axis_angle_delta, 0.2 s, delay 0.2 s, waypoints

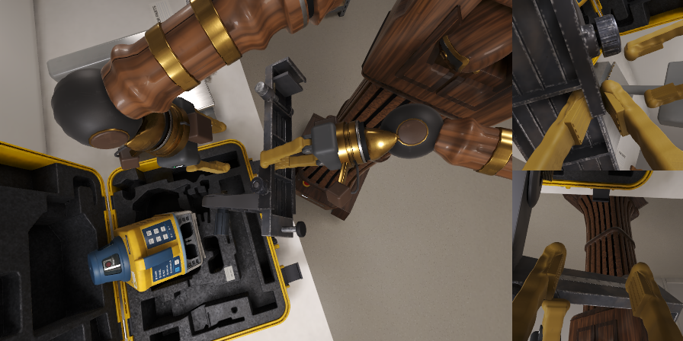R 509 -339 360, -33 27 -91, -82 -56 12, 56. L 484 -246 351, 43 -73 -54, 21 -50 84, 8. Camera 610 -215 760, -23 -11 -97, -47 88 2

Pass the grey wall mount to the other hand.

right position: 2.6 3.5 -1.0; rotation: 0.07 0.38 -0.92 9.6
left position: -4.8 -2.4 -0.6; rotation: -0.24 -0.07 -0.97 3.8; gripper: 0.0
